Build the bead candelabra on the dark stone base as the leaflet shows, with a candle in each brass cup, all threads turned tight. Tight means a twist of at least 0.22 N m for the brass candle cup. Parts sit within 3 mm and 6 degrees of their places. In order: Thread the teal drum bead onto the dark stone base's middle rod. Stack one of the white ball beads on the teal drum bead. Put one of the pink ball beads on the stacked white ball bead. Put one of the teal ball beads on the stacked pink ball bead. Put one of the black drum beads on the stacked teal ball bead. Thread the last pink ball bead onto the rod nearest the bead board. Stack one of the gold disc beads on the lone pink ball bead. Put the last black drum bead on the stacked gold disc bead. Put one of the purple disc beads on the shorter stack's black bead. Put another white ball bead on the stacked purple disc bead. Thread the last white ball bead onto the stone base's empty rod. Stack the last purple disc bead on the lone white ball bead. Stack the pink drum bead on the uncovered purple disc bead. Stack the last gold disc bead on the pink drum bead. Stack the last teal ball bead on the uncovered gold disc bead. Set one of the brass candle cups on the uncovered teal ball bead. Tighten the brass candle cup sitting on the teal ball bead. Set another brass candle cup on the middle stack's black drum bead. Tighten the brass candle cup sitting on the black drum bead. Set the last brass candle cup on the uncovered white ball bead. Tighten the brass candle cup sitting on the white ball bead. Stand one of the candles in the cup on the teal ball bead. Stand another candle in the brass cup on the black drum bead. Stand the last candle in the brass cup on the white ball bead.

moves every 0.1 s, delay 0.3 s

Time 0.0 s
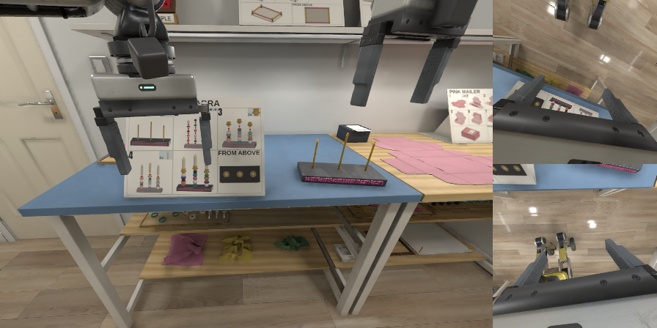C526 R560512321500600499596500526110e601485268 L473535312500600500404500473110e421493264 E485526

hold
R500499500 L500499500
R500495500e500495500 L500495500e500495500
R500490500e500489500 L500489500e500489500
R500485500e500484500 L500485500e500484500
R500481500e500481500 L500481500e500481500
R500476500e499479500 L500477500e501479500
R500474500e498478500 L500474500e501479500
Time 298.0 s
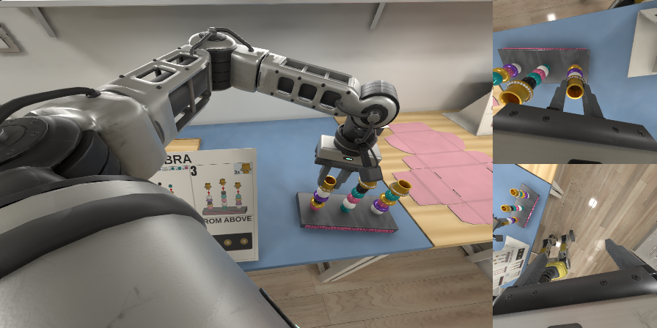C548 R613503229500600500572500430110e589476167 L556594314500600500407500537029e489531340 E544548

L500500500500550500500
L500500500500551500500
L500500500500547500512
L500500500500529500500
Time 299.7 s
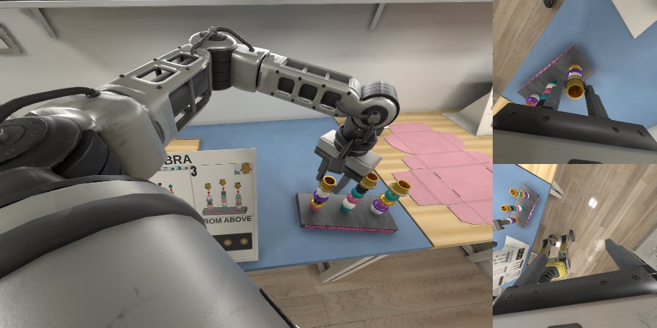C547 R613504229500600500572500430110e589476167 L556594314500600500433500574041e490531340 E544548

L500500500500446500500
L500500500500446500500
L500500500500445500500
L500500500500445500500
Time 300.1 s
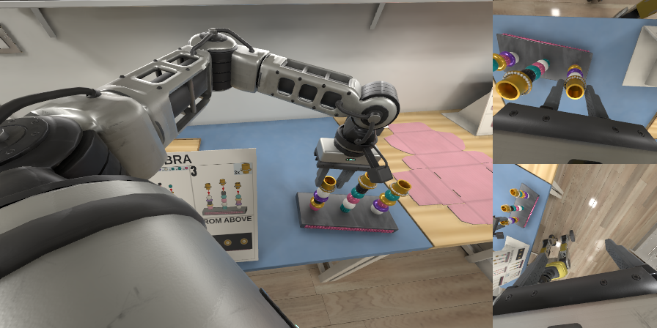C547 R613504229500600500572500430110e589476167 L556594314500600500400500500041e490531340 E544548

L500500500500446500500
L500500500501446500500
L500500500501446500500
L500500500500446500500e499498500
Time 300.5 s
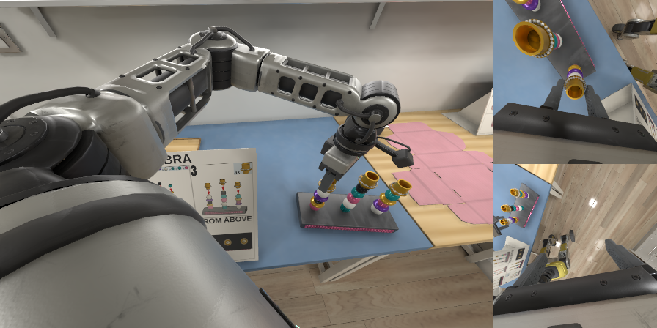C547 R613503229500600500572500430110e589476167 L556594314500600500433499425041e490531340 E544548

L500500500500446500500
L500500500500446500500
L500500500500446500500
L500500500500446500500
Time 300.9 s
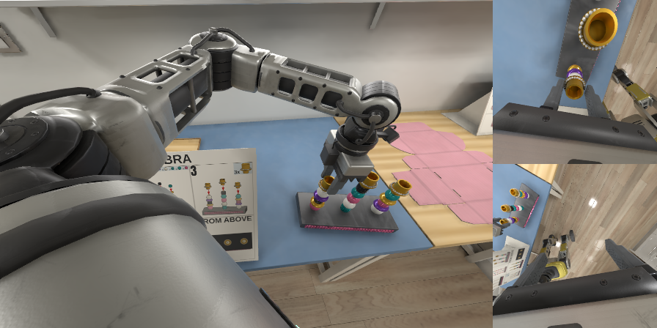C547 R613503229500600500572500430110e589476167 L556594314499600500510500401041e490531340 E544548

L500500500501446500500
L500500500501446500500e500497500
L500500500500446500500
L500500500500446500500
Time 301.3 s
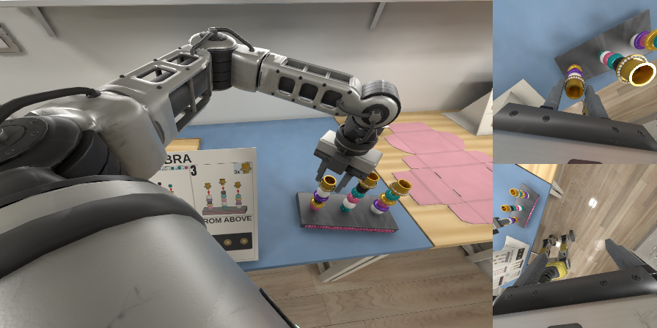C547 R613503229500600500572500430110e589476167 L556594314500600500580500440041e490531340 E544548

L500500500500449500500
L500500500500469500500
L500500500500490500500
hold
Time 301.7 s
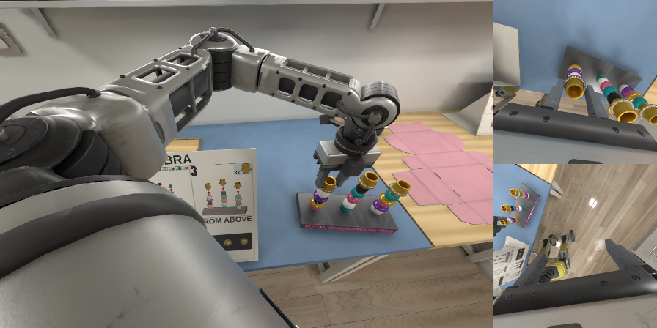C547 R613504229500600500572500430110e589476167 L556594314499600500598501519041e490532340 E544548

hold
L500500500500523500478
L500500500500546500500
L501500500500554500500e501497499
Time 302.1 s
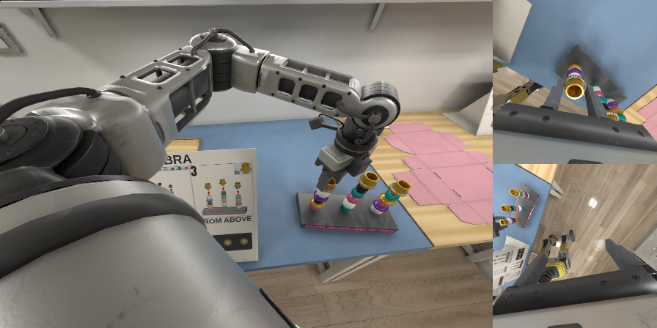C547 R613504229500600500572500430110e589476167 L556594314500600500589500546041e490532340 E544548

L501500500500554500500
L501500500500554500500
L501500500500554500500
L501500500500554500500
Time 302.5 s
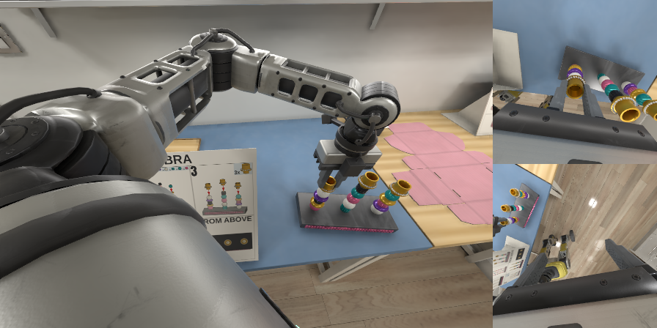C547 R613504229500600500572500430110e589476167 L556594314499600500600501492029e490531340 E544548

L501500500500554500500
L501500500500554500500
L501500500500555500500
L501500500500555500500e501497499
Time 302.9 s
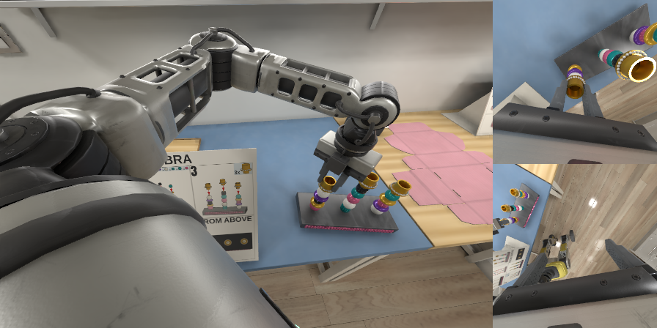C547 R613504229500600500572500430110e589476167 L556594314500600500561500421029e490531340 E544548

L501500500500554501500
L501500500500554501500
L501500500500554500500
L501500500500554500500
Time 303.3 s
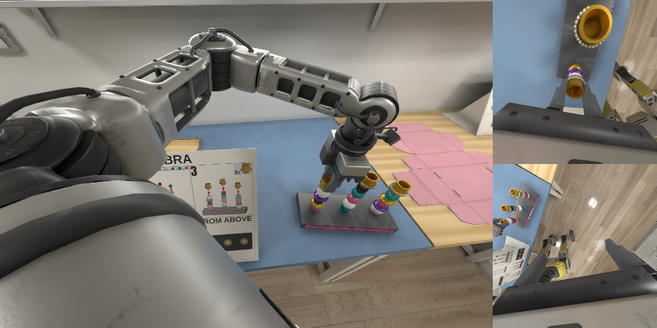C547 R613503229500600500572500430110e589476167 L556594314500600500483500402029e489531340 E544548

L501500500500554500500
L501500499500555500500
L501500499500555501500
L501500499500554501500e503498499
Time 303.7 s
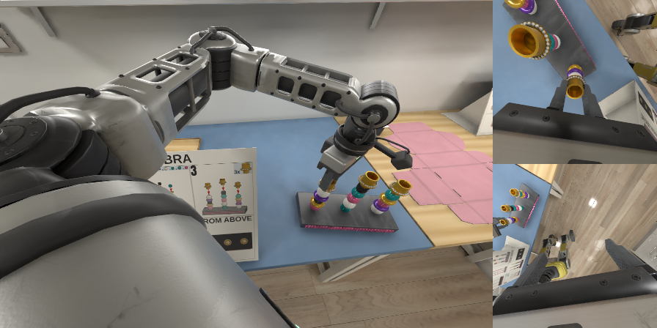C547 R613503229500600500572500430110e589476167 L556594315500600500416500446029e489531340 E544548

L501500499500554500500
L500500500500554501500
L500500500500554501500
L500500500500554501500
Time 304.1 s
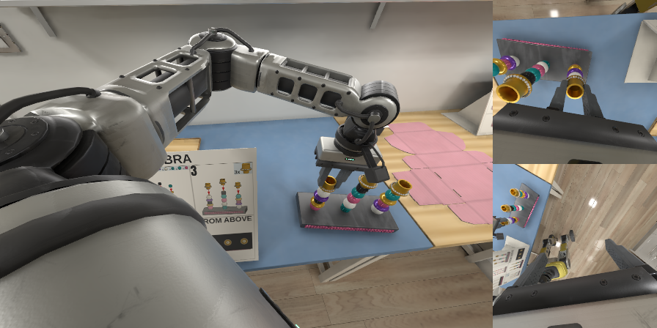C548 R613503229500600500572500430110e589476167 L556594314500600500404500526029e490531340 E544548

L500500500500554501500
L500500500500555501500e501497499
L500500500500551500512
L500500500501531500500
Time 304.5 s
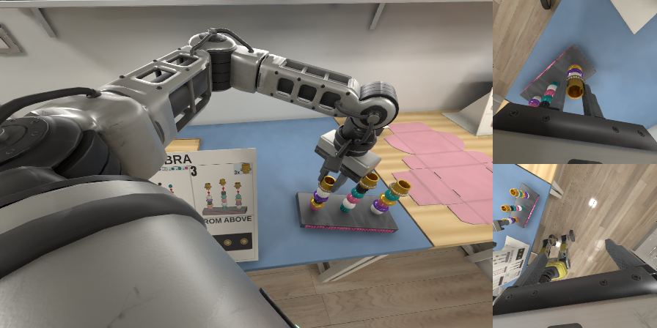C547 R613504229500600500572500430110e589476167 L556595315500600500454500589029e489532340 E544548

hold
L500500500500502501500
hold
hold
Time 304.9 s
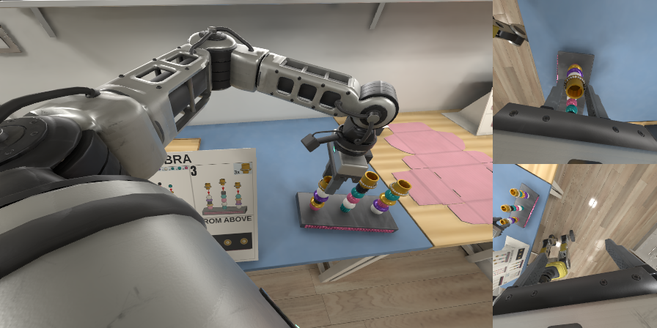C547 R613504229500600500572500430110e589476167 L556594315500600500521500598041e489531340 E544548

hold
L500500500500476500500
L500500500500453500500
L500500500500446499500
